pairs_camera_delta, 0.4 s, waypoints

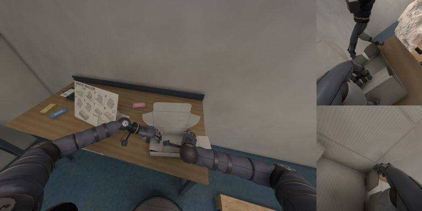R 155 240 643, 4 64 76, 36 -73 59, 96, tips 15 -34 109, 21 125 112, 4 125 113, -12 126 109, -30 121 88. L -29 227 664, 30 70 65, -95 19 23, 49, tips 15 -17 124, 21 -80 126, 4 -80 125, -13 -78 122, -28 -80 109. Base. Head 6 43. Camera 1480, 0 -73 -69

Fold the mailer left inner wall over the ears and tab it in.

R: position x=+0 y=+4 z=+2 rotation rx=-0.7 ry=+0.0 rz=+0.2 thumb thumb_x=+1 thumb_y=+1 thumb_z=+1 index index_x=+0 index_y=-1 index_z=+0 middle middle_x=+0 middle_y=-3 middle_z=+1 ring ring_x=+0 ring_y=-1 ring_z=+1 little little_x=+0 little_y=+0 little_z=+0 | L: position x=-3 y=+11 z=+11 rotation rx=+0.0 ry=-6.1 rz=+6.4 grip=-12 thumb thumb_x=+0 thumb_y=-8 thumb_z=-1 index index_x=+0 index_y=+6 index_z=-1 middle middle_x=+0 middle_y=+4 middle_z=+0 ring ring_x=+0 ring_y=+4 ring_z=+0 little little_x=+0 little_y=+3 little_z=+0
